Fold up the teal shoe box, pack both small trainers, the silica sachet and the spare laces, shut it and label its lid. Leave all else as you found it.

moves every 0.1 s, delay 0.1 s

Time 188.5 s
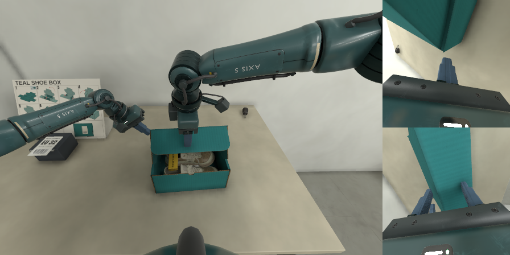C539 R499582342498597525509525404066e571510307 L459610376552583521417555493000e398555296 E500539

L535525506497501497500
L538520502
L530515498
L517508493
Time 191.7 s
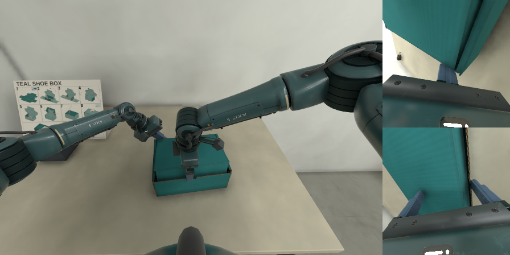C539 R499611338496597523513523404108e568524313 L475621376556581518419558492000e409563302 E500539

hold
hold
R501514501
R501508501
R500501501504500500500
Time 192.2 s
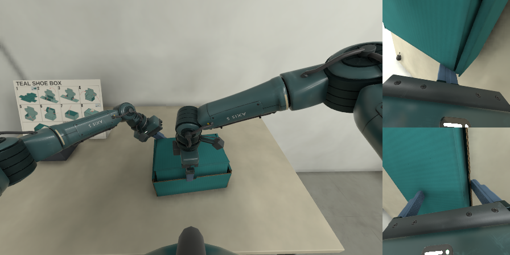C539 R500611338497598522513522403108e568524312 L475621376556581518419558492000e409563302 E500539

R500495501
R501494497
R501494494503500500500
hold
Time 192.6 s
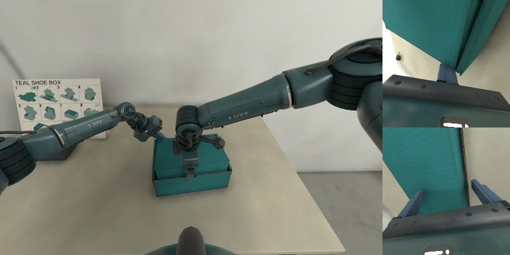C539 R500610337497597524513524404110e568523311 L475621376556581517419558492000e409562301 E500539

R500499499
hold
hold
R500507500
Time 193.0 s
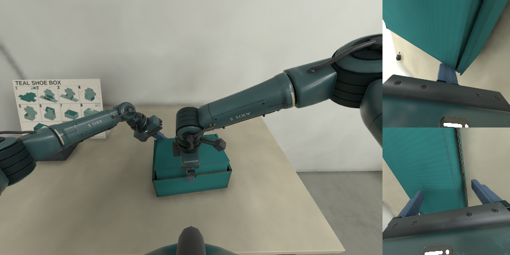C539 R500609336497597526513526404110e569522311 L475621376556581518419558492000e409562301 E500539

R500514500
R500518500
R500516500500499500500
R500511501
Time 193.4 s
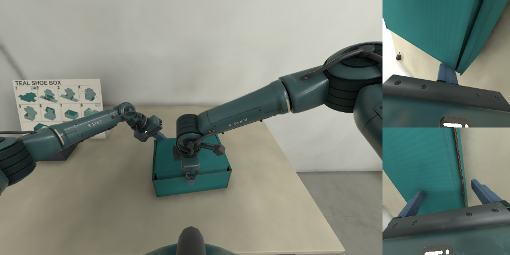C539 R500614336497597526514526404110e568524312 L475621376556581518419558492000e409562301 E500539

R500505501
hold
hold
R500507500
R500511500
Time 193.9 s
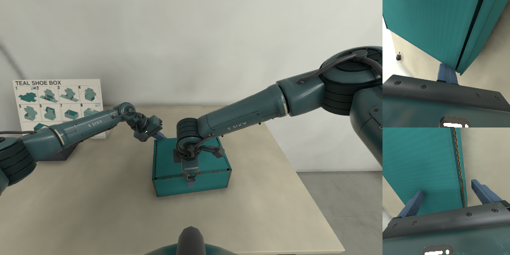C539 R500616336497596526514526405110e567526312 L475621376556581518419558492000e409562301 E500539

R500509500
hold
hold
E502500
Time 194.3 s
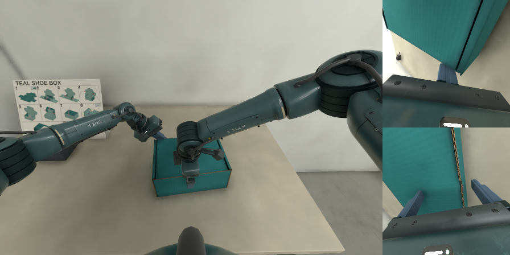C539 R500618336496596527514527405110e567527313 L475621376556581518419558492000e409563301 E500539

E518500
E544500
E567500
E573500
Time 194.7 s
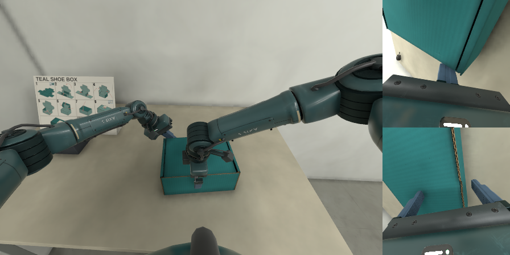C539 R511618336499596527504527404110e575527306 L490621378558581512418558501000e417562311 E506539

E556500
hold
hold
hold
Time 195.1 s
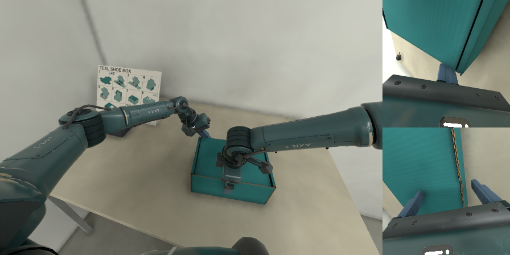C539 R534618332505596527482527405110e590527287 L524621377559581498421558519000e437562328 E519539

hold
hold
hold
R499492495498500501460e500492498 L490493505500499500532
R499480491498500501460 L479486509
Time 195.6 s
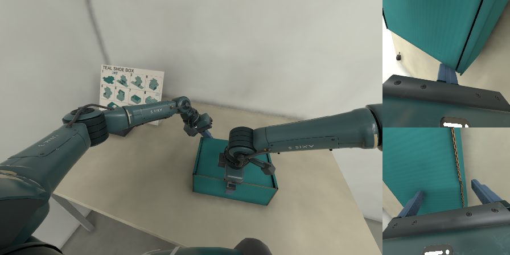C539 R535618331505596526481527406109e590527287 L525621377559581498421558520000e438562329 E519539

R499467493499500500460 L468478513
R500462496500498500460 L461477514500499500500
R504467502500492501460 L454482512501495497500e464489491
R508478508500485502460 L450492507502491495500
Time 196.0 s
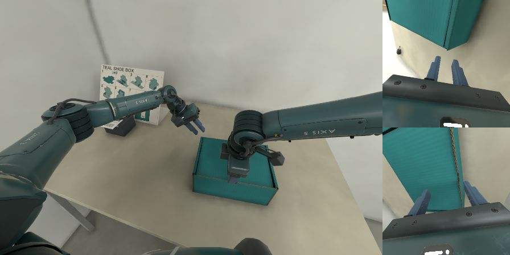C539 R535604329504596526484526405072e593519283 L510612383559581500421558518031e429559328 E519539

R512488512500478503460 L446499503503488493500
R516495515500473503460 L445503500504486491500
R518498516501470503460 L444505499504485491500
R517498516503470504460 L444504499503485491500
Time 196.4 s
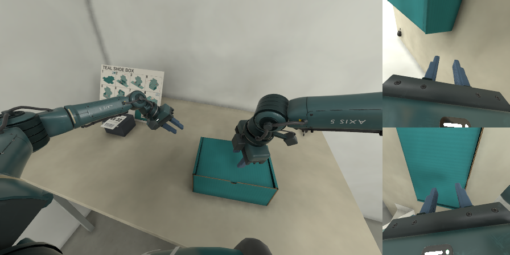C539 R541600334491596525516526405036e602520278 L486612383567573516426566506032e408558318 E519539

R518499516504470504500 L444504499503484491500
R518498516505470504500 L444505499504484491500
R518498516506470504500 L443505499504485491500
R517498516508470504500 L443504499504485491500
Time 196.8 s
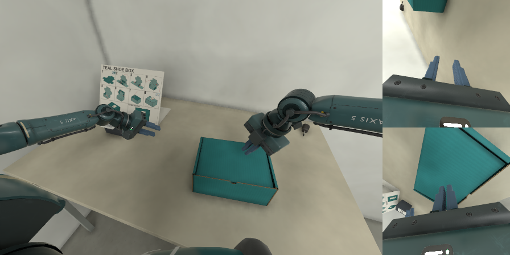C539 R548599341474594523553534422001e610528273 L461614383569562536435576493032e391556302 E519539

R517497516510471504500 L443504499504485492500
R518497516510471504500 L442504499503485492500
R517497516511472504500 L443504499503485491500
R516498515512474505500 L445504500504485491500
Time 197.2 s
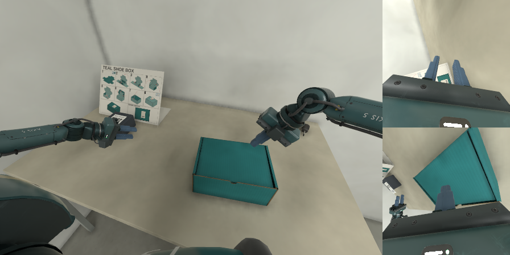C539 R556597348458588520577547457000e615538271 L436616382566552555448584484032e382551290 E519539

R514498512510478504500 L446504503504484490500
R510498509508483503500 L448504506505483489500
R505499505505490502500 L453504510505482490500
L460504513504481490500
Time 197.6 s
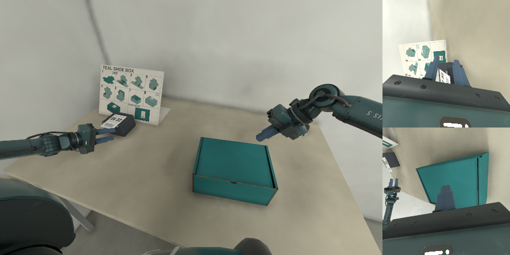C539 R561597353447583518582556487000e614545272 L413618383557538573465591479032e380548285 E519539

L465504516505481489500
L468505519505481489500
L473505518504482490500
L478504515503485492500e505512506
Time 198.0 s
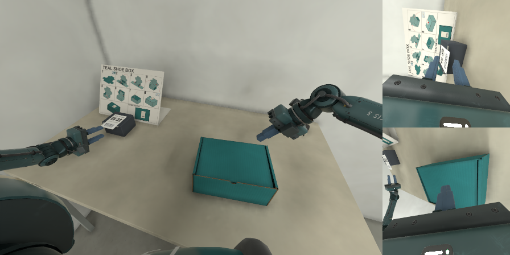C539 R561597353446582518582556489000e614545272 L398619390539525588486597479032e381554286 E519539

L487502509502491495500e503508504
Re499496501 Le501503501
L500501500
hold
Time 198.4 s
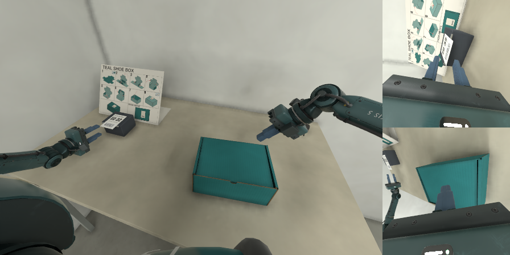C539 R561596353446583518582556489000e614545272 L394620393531521593494598480032e382557287 E519539

hold
hold
L502505510
L505510520500501500500
R500500501 L507510522
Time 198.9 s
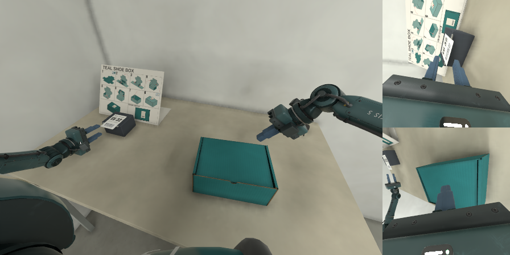C539 R561596353446583518582556489000e614544272 L394621395531521593493598480032e383559288 E519539

L506506519
L505502517
L505500515500500500500
L503500509
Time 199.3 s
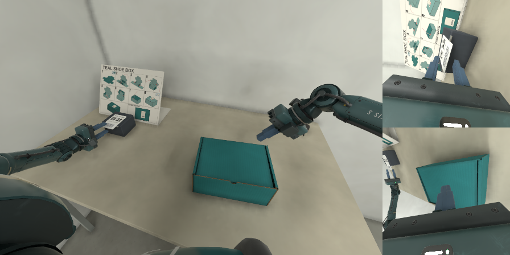C539 R561596353446583518582556489000e614544272 L397624404532521593493598480032e388567293 E519539

hold
hold
hold
L500500500500500500468
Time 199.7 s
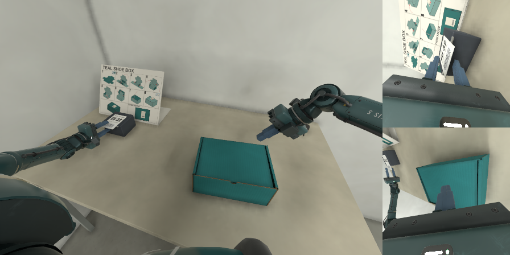C539 R561596353446583518582556489000e614544272 L397624406532521593493598480032e390568295 E519539

hold
hold
hold
hold
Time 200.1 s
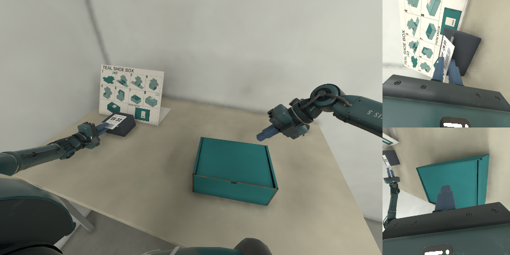C539 R561596353446583518582556489000e614544272 L397624406532521593493598480007e390568295 E519539

hold
L500496500
L500484500
L500474498
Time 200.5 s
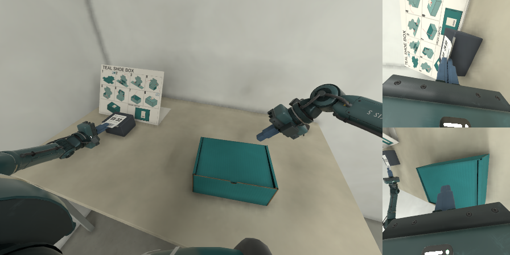C539 R561597353446583518582556488000e614544272 L398622406532521593493598480000e389567295 E519539

L498472495
L496469489
L494464482
L493463478500501500500
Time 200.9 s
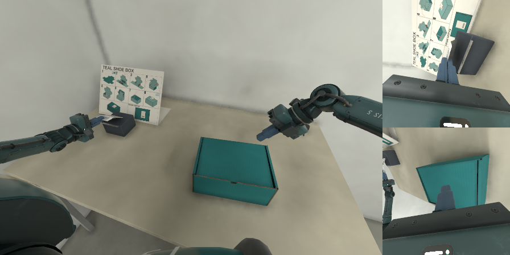C539 R561597353446583518582556488000e614544272 L396609403531521593493598480000e384558290 E519539

L494470479
L496481486
L498492494
hold
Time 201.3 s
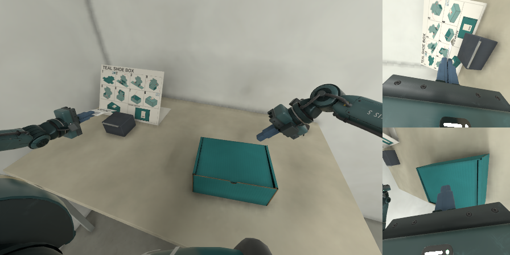C539 R561596353446582518582556489000e614544272 L394598395532521592493598480000e379543284 E519539

hold
hold
hold
R501500500 L502500502
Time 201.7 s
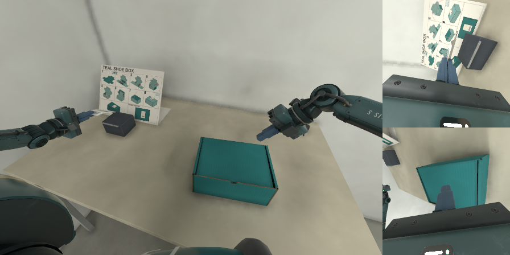C539 R561596353446583518582556489000e614544272 L394598395532521592493598480000e379542283 E519539

R504500501 L505500504 B498501502
R508500502500501500500 L509499507500501500500 B495502505
R511500502500502499500 L513499510500502500500 B493503507
R515499502500502499500 L517500514500502500500 B491503509
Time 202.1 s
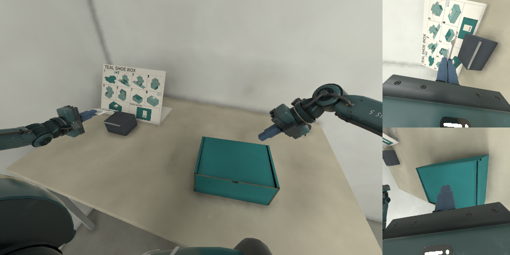C539 R564597354447583518582556488000e614544272 L397597397533521592493598480000e379544285 E519539

R519500504500502500500 L522500517500502500500 B490504511
R520500504500503501500 L525500518500502500500 B488505513
R521500503500503500500 L526499520500503500500 B487505515
R523500503500503500500 L528500520500503500500 B486505515
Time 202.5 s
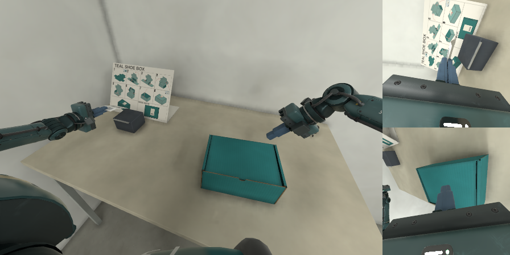C539 R572596355447583520581556484000e616545270 L407598405536521591492598480000e382551289 E519539

R525500504500503500500 L529500520500503500500 B486505515
R525501503500503500500 L530500521500503500500 B486506515
R523500503500503500500 L529499520500503500500 B486506515
R522500502500503500500 L527500518500503500500 B487505514
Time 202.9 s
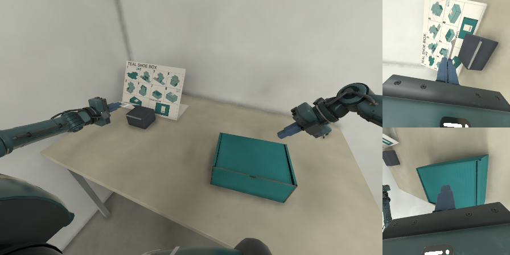C539 R582597357448583522581556481000e617545269 L419597414540521589491598481000e387558296 E519539

R520500502500503500500 L525500515 B488504513
R518500502 L523500513500502500500 B490504511
R514500501500501500500 L518500511 B492504509
R510500501500501500500 L513500509500501500500 B494503507
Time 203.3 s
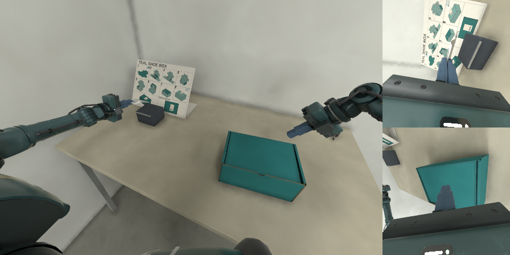C539 R591596358449583524580556478000e617546269 L430597421544521588491598481000e393561303 E519539

R507501501 L509501506500501500500 B496501505
R503500501500501500500 B498500502
hold
R500500500 L500500500
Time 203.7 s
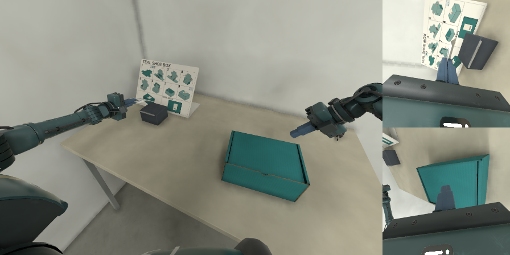C539 R593596358449583525580556477000e616546269 L433597423545521587490598482000e395561305 E519539

hold
hold
L511499492499501501500
L524497483498502502500
L536496473496502502500
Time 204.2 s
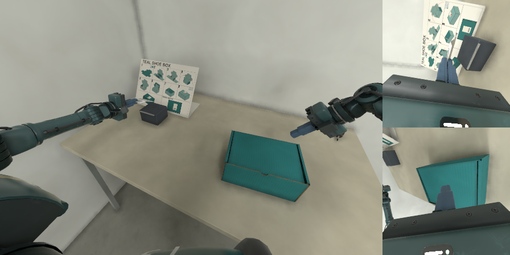C539 R593596358449583525580556477000e616546269 L437597421545522586490598481000e394561304 E519539

L544495467495503502500
L548495464495503503500
L549495464495503503500
L549495465495504503500
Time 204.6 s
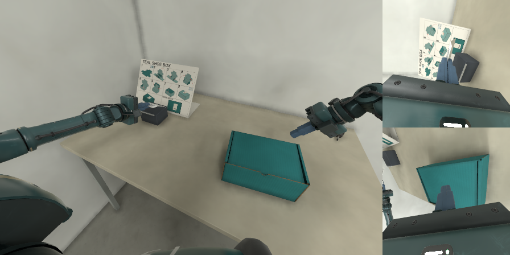C539 R593596358449583525580556477000e616546269 L455595407547530583485595474000e390561300 E519539

L549495465496503503500
L550495466497502502500
L550495467497501501500
L550495469
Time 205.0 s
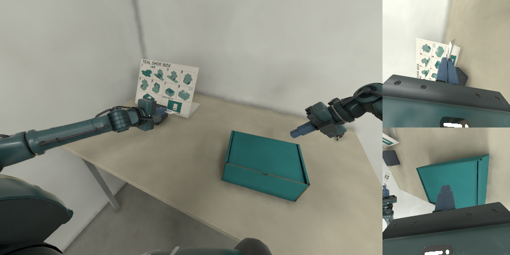C539 R593596358449583525580556477000e616546269 L477593392549536579481593469000e391563300 E519539

L551495470500499500500
L551496472502497499500
L551496473502496499500
L551497473503496499500
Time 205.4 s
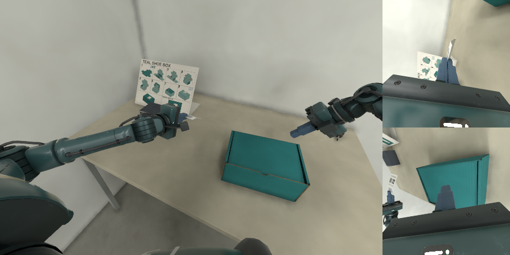C539 R593596358449583525580556477000e616546269 L499591379547535581482594470000e402573306 E519539

L551496474503495498500
L552496474503495498500e555527512
L552496474503495498500
L552498475503496498500
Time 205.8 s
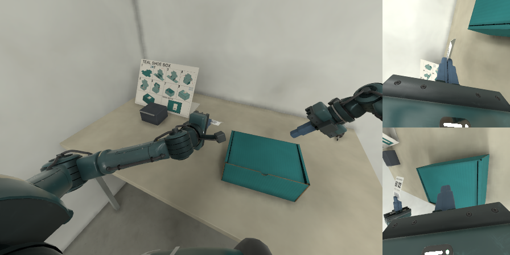C539 R593596358449583525580556477000e616546269 L522589367542530586486595473000e423587312 E519539

L551501476503496499500
L549504478503496499500
L547506480502497499500
L546508482501497499500e549505492
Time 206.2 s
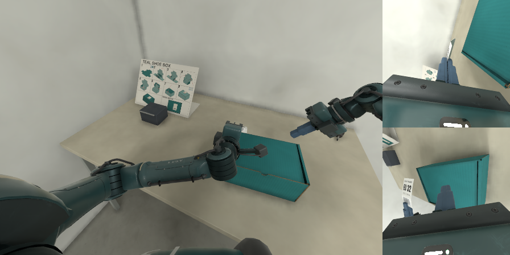C539 R593597358449583525580556477000e616546269 L544589357537525589490597477000e448595312 E519539

L546510483502497499500e547502490
L545512484502498499500e546501487
L545512485501498499500e544499485
L539510487501498499500e538497485
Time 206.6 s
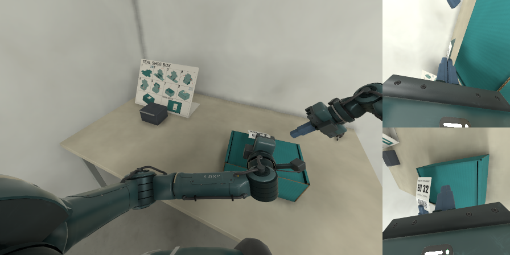C539 R593596358449583525580556477000e616546269 L564593350533522592492597479000e470596307 E519539

L530508489e529496487
L516505494501500500500
L505501498500500500500
hold
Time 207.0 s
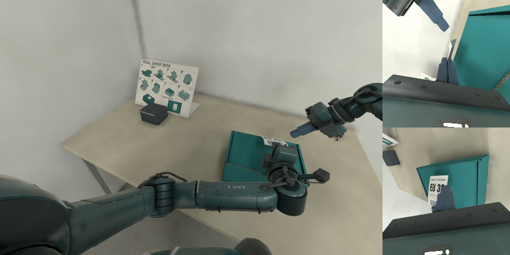C539 R593597358449583525580556477000e616546269 L574596346532521593493598481000e483595302 E519539

L500500500
R499500500 L500502500
R495503501 L499511500
R490506501 L499520499
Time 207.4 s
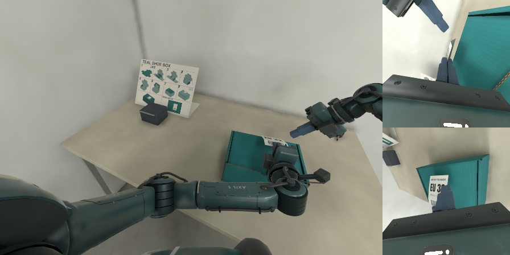C539 R593597358449583525580556477000e616546269 L575597346532521592493598480000e483595302 E519539

R486509501 L498523496
R485510501 L497521493
R484510502 L497519491
R484511502 L497517491
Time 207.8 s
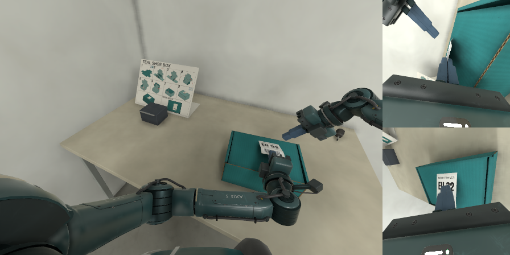C539 R587601359449583525580556477000e616548270 L574606344532521592493598480000e481598299 E519539

R482517504 L498510494
R481523505 L499504498
R485522504
R492517502
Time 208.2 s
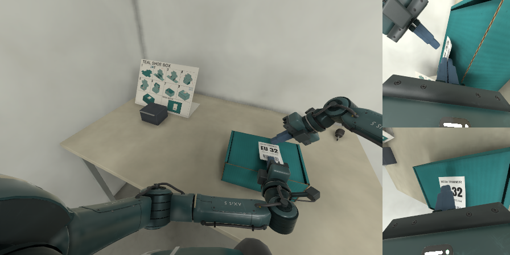C539 R579609360449583525580556477000e613551272 L573610342532521592493598480000e480600297 E519539

R496513501
R499511501
R500506500
hold
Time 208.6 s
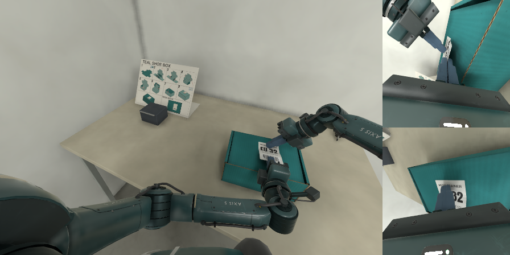C539 R577613361449582525580556477000e612554273 L573610342532521592493598480000e480600298 E519539

hold
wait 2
L500500501
hold
hold
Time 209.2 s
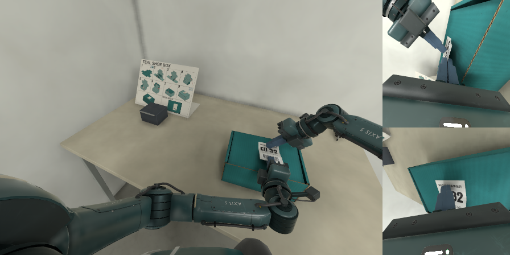C539 R577613361449582525580556477000e612554273 L573610342532521592493598480000e480600298 E519539

L500500501500500500514
hold
hold
L500501501
